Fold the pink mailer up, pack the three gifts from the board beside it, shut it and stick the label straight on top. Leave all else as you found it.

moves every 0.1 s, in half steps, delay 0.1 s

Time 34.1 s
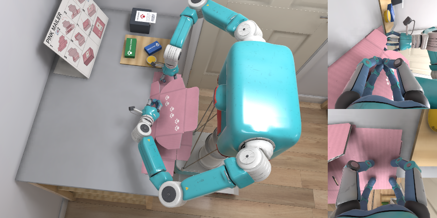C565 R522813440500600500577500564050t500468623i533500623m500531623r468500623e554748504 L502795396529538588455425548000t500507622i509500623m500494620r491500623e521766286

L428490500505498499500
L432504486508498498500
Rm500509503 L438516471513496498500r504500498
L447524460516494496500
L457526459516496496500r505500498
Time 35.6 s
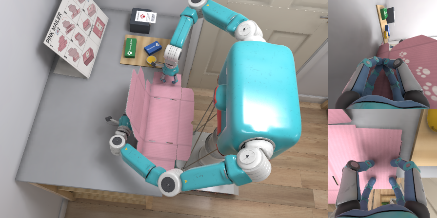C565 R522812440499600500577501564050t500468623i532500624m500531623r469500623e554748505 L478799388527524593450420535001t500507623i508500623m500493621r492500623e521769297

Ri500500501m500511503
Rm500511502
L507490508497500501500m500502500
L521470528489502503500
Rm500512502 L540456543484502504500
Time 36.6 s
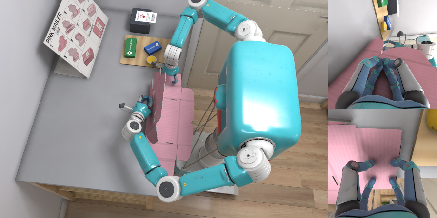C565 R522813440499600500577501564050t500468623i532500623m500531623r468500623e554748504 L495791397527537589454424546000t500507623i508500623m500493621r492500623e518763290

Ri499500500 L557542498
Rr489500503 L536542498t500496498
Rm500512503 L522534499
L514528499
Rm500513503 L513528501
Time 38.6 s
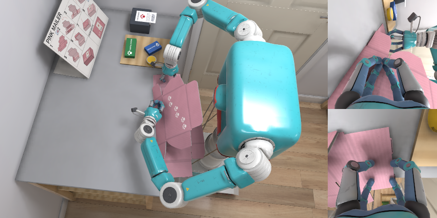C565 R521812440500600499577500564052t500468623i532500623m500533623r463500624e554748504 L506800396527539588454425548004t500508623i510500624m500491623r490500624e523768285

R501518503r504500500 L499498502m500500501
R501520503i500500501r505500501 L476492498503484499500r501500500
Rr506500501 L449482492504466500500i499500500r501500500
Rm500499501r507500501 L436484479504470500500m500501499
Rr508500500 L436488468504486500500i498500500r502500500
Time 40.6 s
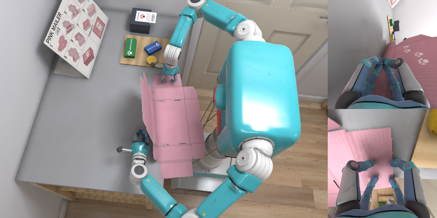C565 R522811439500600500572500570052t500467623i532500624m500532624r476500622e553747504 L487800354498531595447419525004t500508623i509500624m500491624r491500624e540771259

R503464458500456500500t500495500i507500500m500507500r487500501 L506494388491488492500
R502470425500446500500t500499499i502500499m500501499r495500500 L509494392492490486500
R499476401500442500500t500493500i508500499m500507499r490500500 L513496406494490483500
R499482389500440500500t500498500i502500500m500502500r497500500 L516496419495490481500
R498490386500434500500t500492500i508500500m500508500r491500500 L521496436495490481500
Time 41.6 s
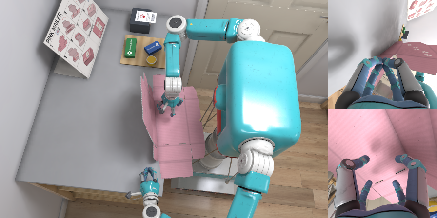C565 R521804390500600501464499593078t500455623i545500624m500546623r455500623e527746465 L498799312492545589418446520004t500508623i509500624m500491624r491500624e562751235

R496514399499442502500t500496500i504500500m500504500r496500500 L543498481497484477500
R494520409497450501500 L541498484498484480500
R490524425498462499500 L534498489498488483500
R484526443500474500500 L522498494497494485500
R473520471 L502498501498498483500
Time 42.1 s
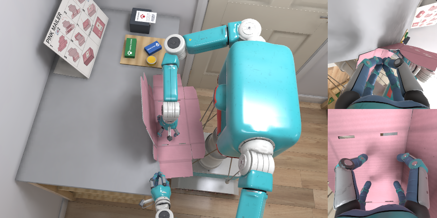C565 R519810365500600501426500567086t500450623i549500624m500550623r450500623e524747439 L508799308489549587407463509004t500508623i509500624m500491624r491500624e570741230

R462508494499502502500 L484496507498504483500
R458500506499510502500 L473496510497508482500
R457498507499514502500 L466498511497508482500
R459496507500514500500 L466498511498508483500
R465496505500512500500t500503500i498500500m500498500r502500500 L472498509499508486500
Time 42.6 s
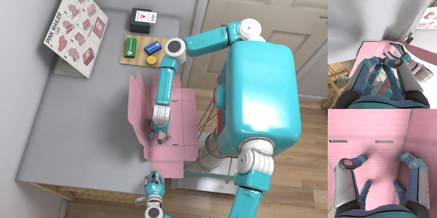C565 R508812364499600500429499570086t500450623i550500624m500549623r450500623e525747434 L503799310502551586403480514004t500508623i509500624m500491624r491500624e562743232

R467498504500512500500t500505500i496500500m500495500r505500500 L474498508499508486500
R468498507499512502500t500507500i493500500m500493500r507500500 L478498510498508483500
R482492508495510501500i495500500m500495500r505500500 L486498508498504483500
R498484511487510502500t500506500i494500500m500493500r507500500 L500498504499502486500
R513476514479508504500t500507500i493500500m500493500r508500500 L511498502500500488500
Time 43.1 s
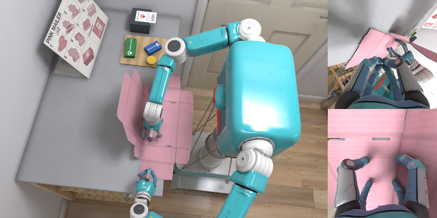C565 R501811366499600498437501578072t500457623i543500624m500543623r456500623e525746434 L497799312515551585402495520004t500508623i509500624m500491624r491500624e552747238

R517468519472506505500t500507499i489500498m500489498r511500498 L516500500500498488500
R515472522465508505500t500501500i498500500m500498500r502500500 L523500500498496487500
R509480524462508506500t500507500i493500500m500493500r507500500 L526500499499494486500
R508492526459508507500t500511501i489500501m500489501r511500501 L531502499501494487500
R505498528456510509500t500512500i488500500 L538502499500492488500
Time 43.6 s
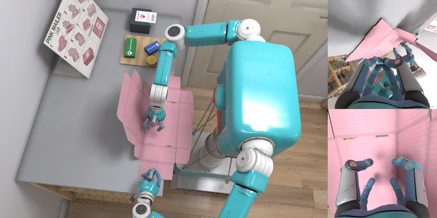C565 R503805370493594468442522578053t500467623i534500623m500533623r466500623e525749455 L502800312518549585402507517004t500508623i509500624m500491624r491500624e553747237

R503504532452510512500t500505499i492500498m500492498r508500498e555562596 L543500497498490487500e526478483
R502506533449510512500t500515494i478500491m500478491r522500491 L546500496500490488500e526474483
R501504522465508510500t500502499i496500499m500496499r504500499 L533500498500494493500e520486489
R500500507485502505500t500512495i484500493m500484493r516500493 Le509498496
Rt500497502i503500503m500503503r497500503
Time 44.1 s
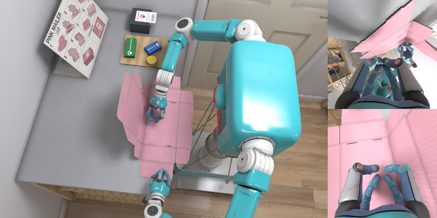C565 R504806376482575436445547570021t500481620i516500620m500515620r484500620e539763478 L512801312517548586402516510004t500508623i509500624m500491624r491500624e559742234

R500498500500500500500t500507497i489500495m500489495r511500495
Rt500493504i511500505m500511505r489500505 L503498499500500500500
R502498501i510500504
hold
R500500500
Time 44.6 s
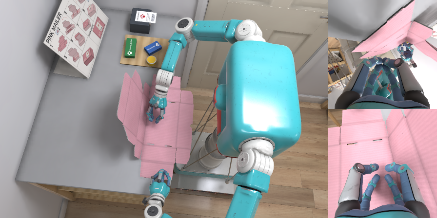C565 R503806376482574435445547569026t500479623i519500622m500519622r481500622e540763479 L512801312517548586402516510004t500508623i509500624m500491624r491500624e559742233

hold
hold
R504512493 L552502490498494476500
R506526485501500498500 L601508482497490452500
R509530484 L620520479502486444500
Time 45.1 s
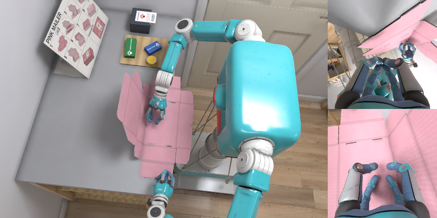C565 R503808375482574436445547569031t500478623i522500623m500522623r478500623e540764478 L519802310520547586404529507004t500508623i509500624m500491624r491500624e561741233

R508526486498502499500 L612536486510484446500
R504518493 L585566505524480458500
R503516495m500504502 L555594525535476472500
Rm500506503r494500503 L537602549538476485500
R502514497501500498500m500507503r493500504 L525588570535478499500
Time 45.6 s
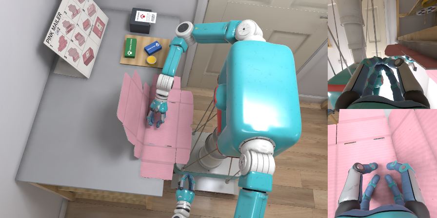C565 R504811373482574435446547569026t500478623i522500623m500517621r483500621e540767476 L543818312518519597422562502004t500508623i509500624m500491624r491500624e573751232

Rm500509504r491500504 L517552595526482508500
Rm500510504r490500504 L509518613515488513500
Rm500511504r489500504 L505502620510492515500e500560544
Rm500512505r488500505 L502498621509492512500e494558550
Rm500513505r486500505 L504498622508494509500
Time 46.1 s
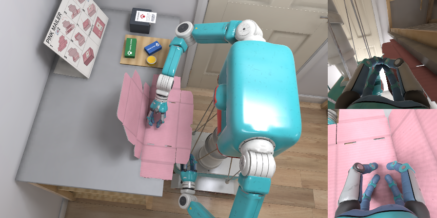C565 R504811373482574435446547569026t500478623i522500623m500517621r483500621e540767475 L546828341504500600416554503004t500508623i509500624m500491624r491500624e578778245

Rm500514505r485500505 L506496619507496508500
Rm500515505r484500505 L511484601
Rm500516505r483500505 L517470579500498500500
Rm500517505r482500505 L515448546497496489500
Rm500518506r481500506 L507428520494496474500
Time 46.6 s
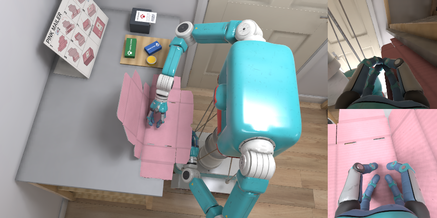C565 R504811373482574435446547569026t500478623i522500623m500517621r483500621e540767475 L548823368501496600414552502004t500508623i509500624m500491624r491500623e576790258

Rm500519506r480500506 L498420508490494448500
Rm500519505r478500507 L488424505487490426500
Rm500519505r476500507 L473436503484490415500
Rm500520505r475500507 L462452501485490413500
Rr474500506 L452464503487490410500
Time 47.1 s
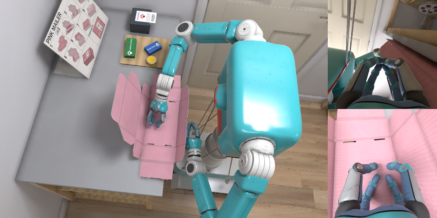C565 R504810373482574435445547569028t500478623i522500623m500519623r484500621e540766475 L546805370494508600459591490004t500509623i509500624m500491624r493500623e566780250

Rm500520504r473500506 L448472502490490409500
Rm500519503r476500504 L445484503487488410500t500499500
L445492503486488411500
L444496500489490415500r499500500
Rm500519503 L444502500491490423500
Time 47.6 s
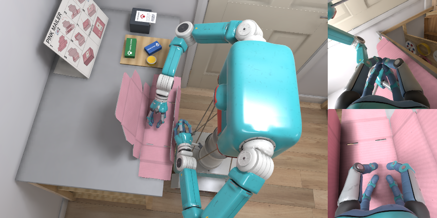C565 R504810373482574435445547569031t500478623i522500623m500522623r479500624e540767475 L534800371497522598542589482004t500508623i509500624m500491624r493500623e546766251

Rr475500503 L449508501492488438500
L459512499494490455500
L473510498496494475500
Rm500519504 L481508496
Rr475500504 L486508497499498497500
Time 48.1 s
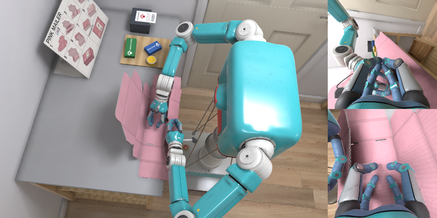C565 R504810372481574435445547569032t500478623i522500623m500523623r478500623e540767475 L526801372501527596577562482004t500508623i509500624m500491624r494500623e533755256

Rm500518504 L486508497499500497500r497500500
L486508497
L486510497500500500500r496500500
L484510496
L484510496500500500500r495500501
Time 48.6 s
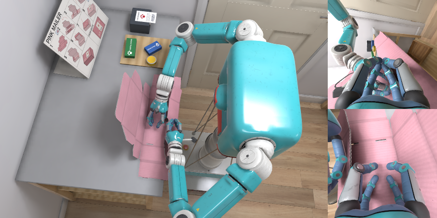C565 R504810372481574435445547569032t500478623i522500623m500523623r478500623e540767475 L526801372501527596578560482004t500508624i509500624m500491624r494500622e532754256

hold
R502522504 Lr494500501
Rm500517504 L484510496500500500500
Lr493500501
hold
hold
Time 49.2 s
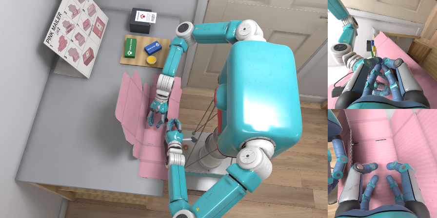C565 R504810372481573435445547569032t500478623i522500623m500523623r478500623e540767475 L526801372501528596579559482004t500508624i509500624m500491624r494500622e531754256

Lr492500502
Rm500516504
hold
Lr491500502
hold
L489510496500500507500r491500503
L510506494504506537500
Rm500515504 L533500491510514568500r491500503
L544498491511516582500
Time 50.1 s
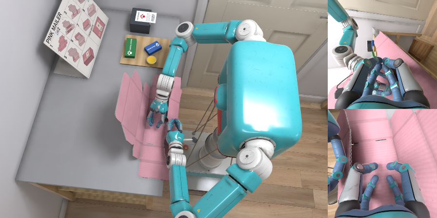C565 R504810372481573435445547569032t500478623i522500623m500523623r478500623e540767475 L527801372499527596572567482004t500508623i509500624m500491624r491500623e535757255

L542500494511514585500
L541506496513512579500r498500500
L545516494509510565500r501500500
Rm500515504 L550530480503510523500
L548540465499512478500r503500499
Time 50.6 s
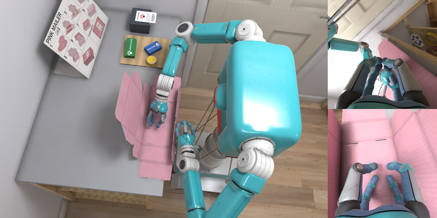C565 R504810372481574435446547569032t500478623i522500623m500523623r478500623e540767475 L539802370495516599506599484003t500508623i509500624m500491624r486500625e552771250

L527532444492512458500r505500499
L506516430487510454500r505500499
Rm500514504 L493504420483506458500r504500499
L488496417478504466500
L485492418476502473500
